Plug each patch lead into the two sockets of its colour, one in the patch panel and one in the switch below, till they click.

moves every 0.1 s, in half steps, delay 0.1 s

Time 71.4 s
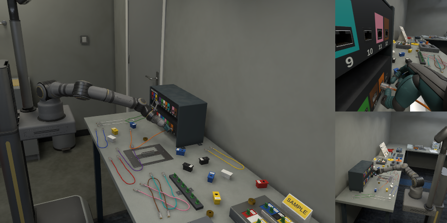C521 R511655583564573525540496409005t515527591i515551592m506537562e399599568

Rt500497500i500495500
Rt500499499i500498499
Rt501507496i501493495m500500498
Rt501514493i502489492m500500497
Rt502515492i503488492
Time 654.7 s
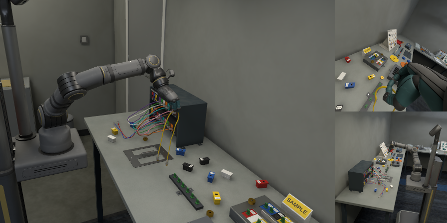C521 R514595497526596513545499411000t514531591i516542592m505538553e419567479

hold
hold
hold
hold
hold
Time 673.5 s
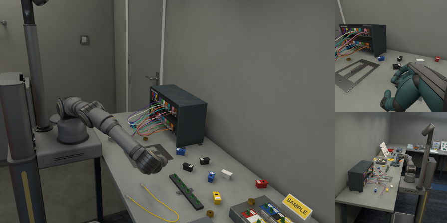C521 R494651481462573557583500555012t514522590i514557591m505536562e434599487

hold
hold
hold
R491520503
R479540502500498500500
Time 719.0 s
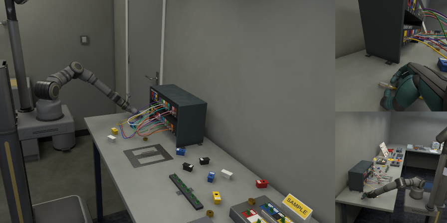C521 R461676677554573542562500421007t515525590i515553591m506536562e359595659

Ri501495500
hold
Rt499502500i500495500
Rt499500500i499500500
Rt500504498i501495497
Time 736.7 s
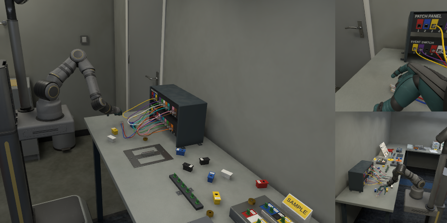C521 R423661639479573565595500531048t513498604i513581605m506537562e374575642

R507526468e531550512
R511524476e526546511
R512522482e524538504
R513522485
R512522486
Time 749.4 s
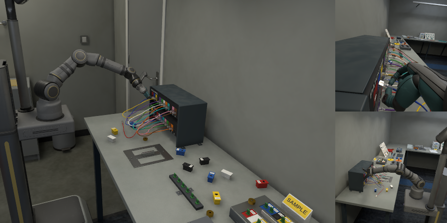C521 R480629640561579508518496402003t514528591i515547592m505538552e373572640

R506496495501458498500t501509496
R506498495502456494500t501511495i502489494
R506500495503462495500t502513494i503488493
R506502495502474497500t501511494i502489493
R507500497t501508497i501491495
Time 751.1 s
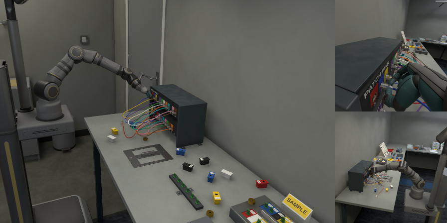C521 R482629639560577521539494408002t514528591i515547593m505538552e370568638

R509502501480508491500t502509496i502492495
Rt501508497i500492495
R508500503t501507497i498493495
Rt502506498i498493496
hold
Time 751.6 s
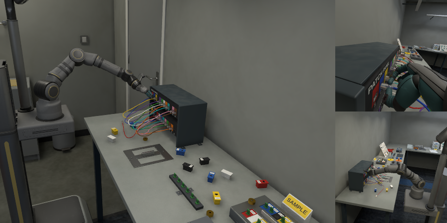C521 R483629639565576510535483408003t513528591i516547593m505538552e370572642

Ri501494497
Rt503506498
Rm500499501
hold
Rt503510496i502491495m500499502
Rt504515492i503486491
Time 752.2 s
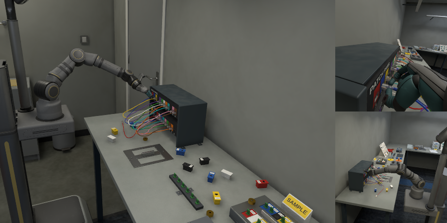C521 R483629639565576510535483408002t513527591i516547593m505537553e370572642

R504502501t504518491i503484489
R506502502t504518490m500500499
R509502501
R512504503
R514504505
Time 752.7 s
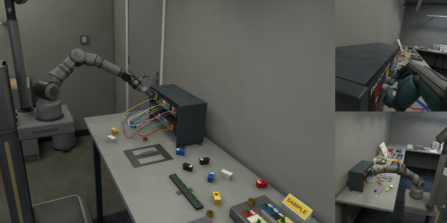C521 R483628640565576510535483408002t512528591i515547593m505537553e371572642

R514506505
R512506503
R511506502
hold
hold
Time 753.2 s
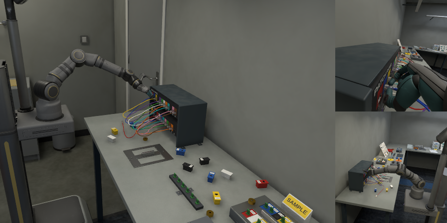C521 R484628640565576510534483408002t512528591i515547593m505537553e371573642

hold
hold
R504506498
R498504496
R496504495
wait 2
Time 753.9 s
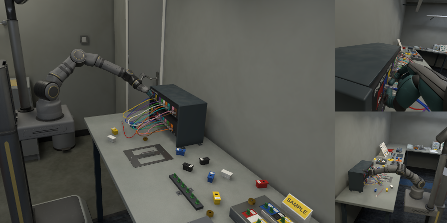C521 R484628640565576510535483408002t513528591i515547593m505537553e371572642

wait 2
R501504496
R502504497498502499500t503514493i503487492
Rt501505498i501495498
Rt500499500i500501500
Rt500498500
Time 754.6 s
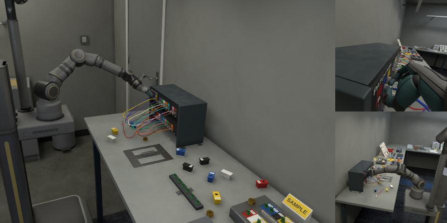C521 R484629640565575510535482408002t514527591i515547593m505537553e371573642

Rt500498500i500502500
Rt500497500i500503500
Rt499495500i499508500m500500501
Rt500497500i499509499m500499505
Rt501500500i498509499m500500505
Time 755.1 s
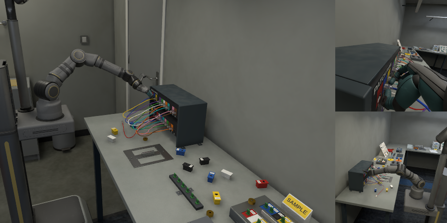C521 R484629640565575509534482408009t514522591i515552591m505537554e371573642

Rt501502500m500500505
Rm500500505
hold
Rm500500503
Ri499502502
hold
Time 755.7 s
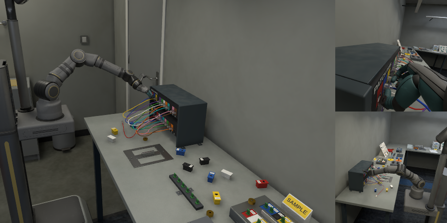C521 R484629640565575509534482408009t515524591i514556591m505537562e371573642

hold
R495488497i499501502
R485472494t500498500i499504502
R465456491502498501500
R445448489502494501500i500501499
R426460495502480501500i500498499
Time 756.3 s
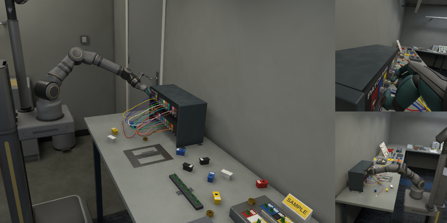C521 R479623639565575510535482408013t515523591i514559593m505537562e366568641

R413482503502466504500
R409512520503444507500
R409538534503430509500
R411556545504420512500
R413564549504418515500e423530549
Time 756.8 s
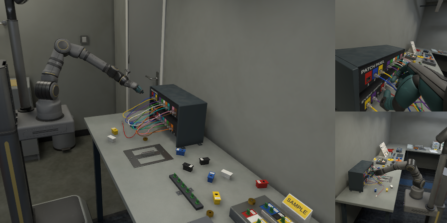C521 R463623643556577530562484423012t515522591i514557592m505537562e352558636

R413564552504416515500e432558575
R413560557505412513500e455562569
R413556559506410512500e486546549
R416554559508410510500e515528527
R421554555508414510500
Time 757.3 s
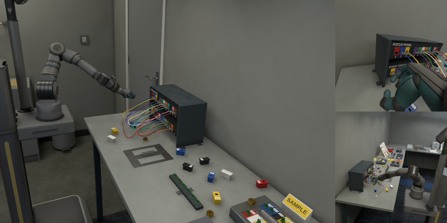C521 R442638656518580558597494478012t515522591i514557592m505537562e341567648

R428552552506420509500
R445542542506436509500
R460530531503454507500
R479516517502474504500
hold
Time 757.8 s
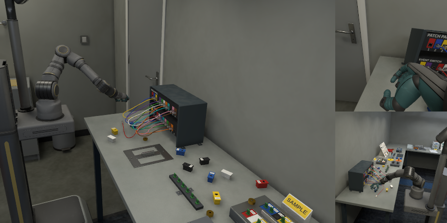C521 R430646664488578561598499519012t515522591i514557592m505537562e347570649

R498502503502496501500
hold
hold
hold
R506518480
R512538462
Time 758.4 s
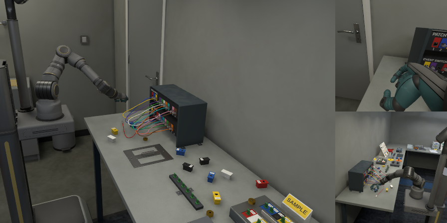C521 R430646665487578562598500521012t515522591i514557592m505537562e349570649

R517562439
R521574427
R523582421
R524584419
R521582427
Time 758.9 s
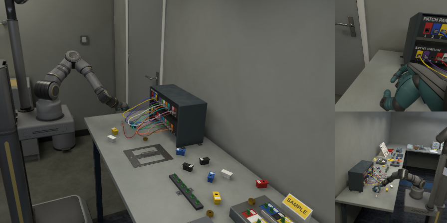C521 R433661651487578562598500521012t515522591i514557592m505537562e364580651

R517576439
R509566462
R504554483
R500540500
R499528504
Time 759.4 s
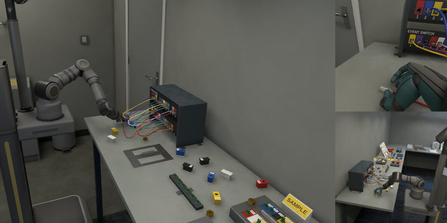C521 R436674644487578562598500521012t515522591i514557592m505537562e374590650

R499516504
R500508500
hold
hold
Rt500502500i501497500
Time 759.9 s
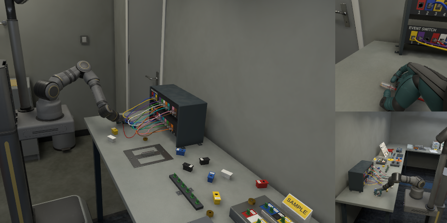C521 R435676644487578562598499521012t515522590i514556591m505537562e375592651

Rt500504500i501495500
R500502500
Rt499504500i500495500
Ri500495500
hold
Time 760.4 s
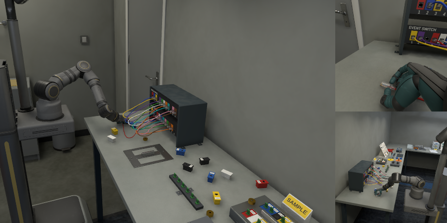C521 R435676644487578562598500521005t515526590i515551591m505537562e375592651

Rt499502500i500495500
Rt499501499i500497499
Rt500508496i502492495m500500498
Rt501514492i503487491m500500497
Rt501516492i503485491
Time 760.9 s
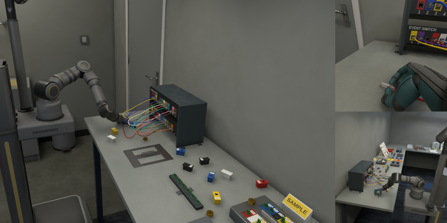C521 R435676644487578562598500521002t515527590i516548591m505537561e375592651

Rm500500497
Rm500500497
hold
Rm500500497
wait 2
R500486500m500500498
R498468499502498501500
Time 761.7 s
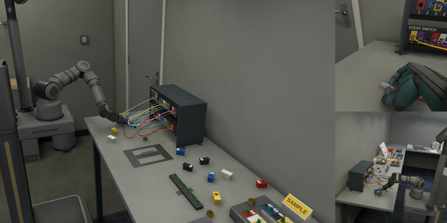C521 R435676644487578562598500521002t515527590i516547592m505537555e374591651

R493444495506498502500t501514492i502487491m500501498
R488426489512498503500t501509495i502491494
R481412482521496505500t501507497i501493496m500501499
R474404477529496508500
R475400473532496507500i499492495
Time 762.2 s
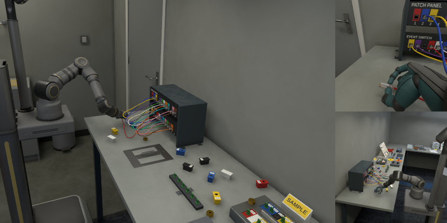C521 R434665643485574565597500522002t515528590i518547592m505538553e373585649

R478398473529500508500t501509495i500491494
R486394471525504505500t501511494i501489493
R493392471521510505500t502513493i502488492
R505394475517520504500t502514492i503487491
R515398479513530502500t502513493
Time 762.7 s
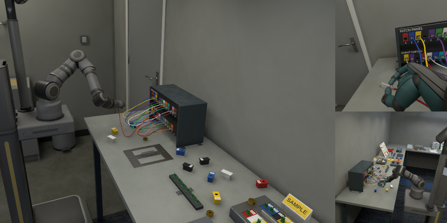C521 R430641638484559579598500520003t515527590i516547592m505538553e369571642

R529408486509544501500t501509496i501492495
R541418494506556502500t500507497i501493496
R549432502504566501500e389484523
R553442507503574499500t501508496e384506534
R551456513504576498500t501510495i502491494e384524542
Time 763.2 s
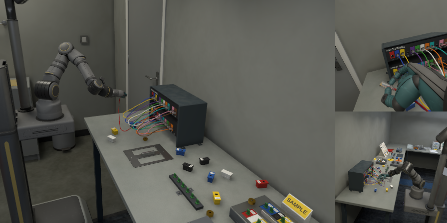C521 R437624636512555583599501486003t515527590i515547592m505538553e350564643

R549466517503578495500t501511494i502489493e391536542
R544482521505578493500t501513493i503488492e405546539
R542494524506580492500t501514492i502487491
R540504527507580493500t502516492i502485490e440552531
R540510527506578495500e465546527
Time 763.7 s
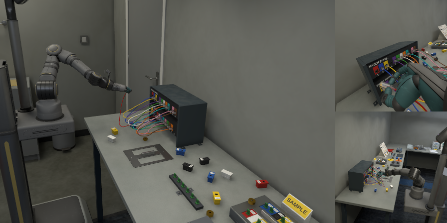C521 R448619639554552566578499437003t515527590i516547592m505538553e332572651

R542516524505574493500
R546520522503568492500
R556528517504562491500t501514493i503487491e560508512
R564538510503558492500t501509495i502491494e584510512
R568544503503550492500t500507496i501493495e597518511
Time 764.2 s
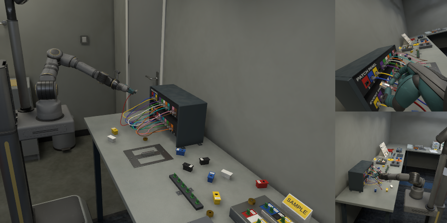C521 R458623643582547534539500408003t515527591i515547592m505538553e338576654

R566546499502542494500
R553538497502530494500
R538528497501520496500t501507497
R521516498
hold
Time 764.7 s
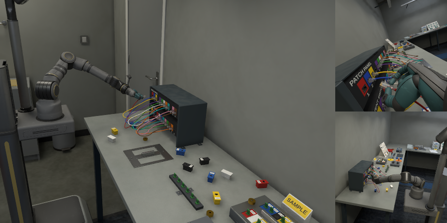C521 R469630642589543514516500401003t515527590i515547592m505538553e351581656

R504502498500502500500
R501500498
hold
hold
R517500507498502513500
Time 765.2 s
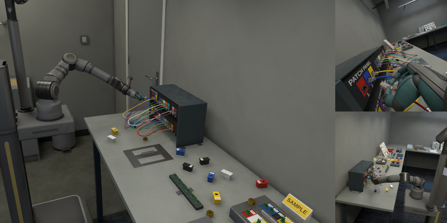C521 R470631642590542512514499401003t516527590i515547592m505538553e352582656

R533498515496506524500
R545494519495508533500
R545494519495506533500
R534494514496504524500
R523496509
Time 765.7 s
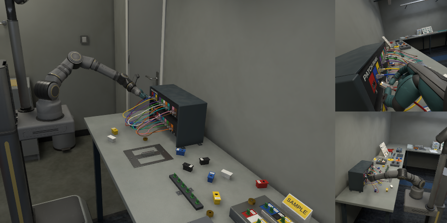C521 R477631645581558507510498400003t516527590i515547592m505538553e365578649

hold
R508498503501500503500
R506498502499498512500t501509497i502491496
R506500502496496524500t501510496i502490495
R504496501493496539500t501512495i503488494
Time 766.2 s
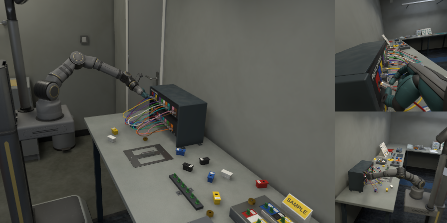C521 R478631646577564506510497401003t515528590i516548592m505538553e368577647

R504494501492496550500t501513493i502486491
R502490497491498555500t500510496i502490495e550504469
R501490498491498555500t500508496i502491495e551520475
R503492499491496545500
R502494501493494534500
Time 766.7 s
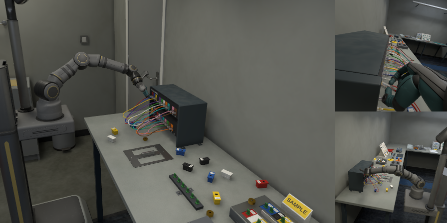C521 R478630646550586502513495401002t515528591i516547592m505538553e377578641

R503494502495488521500
R504494501498480513500t501510495i501490494
R506494499499468504500t501509496
R507496497501458498500e465456495
R506498495502456494500
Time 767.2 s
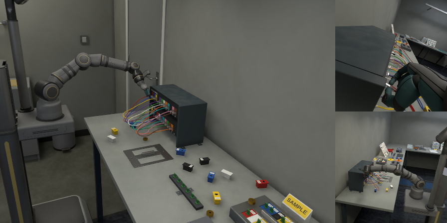C521 R478629646541591506525495403003t515528591i515547592m505538553e379577639

R506500495502462494500t501511495i502489494
R508500496502474497500t501512494i503488493
R509500497t501514492i502487491
R510504500501500498500t501516491i502486490
R507506500500508500500t502518490i504485489
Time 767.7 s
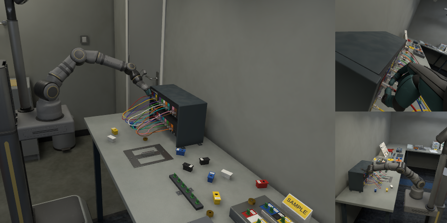C521 R478628646542590515544495410003t515527591i516547592m505538553e373570638

R508506498500510500500
R508504498
Rt502517490
hold
hold
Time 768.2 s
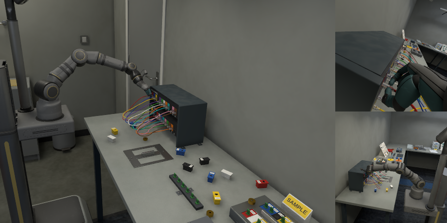C521 R479628646542590513540494409003t515527591i515547592m505538553e374572639

hold
R507504497493504495500t502516491i503486490
R506506499486508493500t501513494i502488493
R508504498481508489500t501511495i502490494
R508504498481508489500t501509496i501491495
R507502500t501508496i500492495
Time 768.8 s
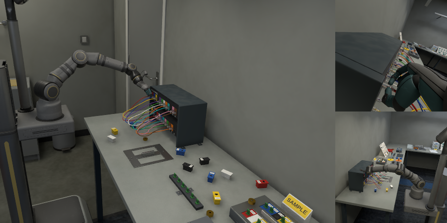C521 R480629646546589505536486408002t514528591i518547593m505538553e374575642

R504502501492504497500t502507497i500493496
R503502499t503507497i501494496
Rt503506497
Rt502506498
Ri501494497
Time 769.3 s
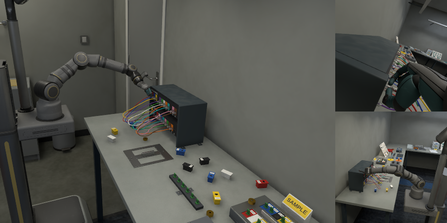C521 R480629646548588500534481408003t513527590i515547593m505538553e375577643

Rt503506498
Ri501495497
Rt503509496i501491494m500499501
Rt504515493i503486491m500499502
R503502499t505517491i504484489m500500501
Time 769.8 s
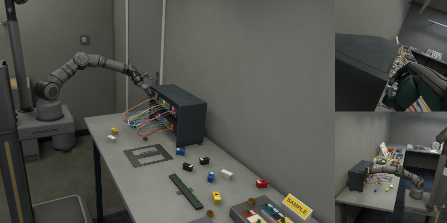C521 R480629646548588500534481408003t513527590i515547593m505538553e375577643

R506502502
R508502503m500501499
R512502503
R514504505
R515504506
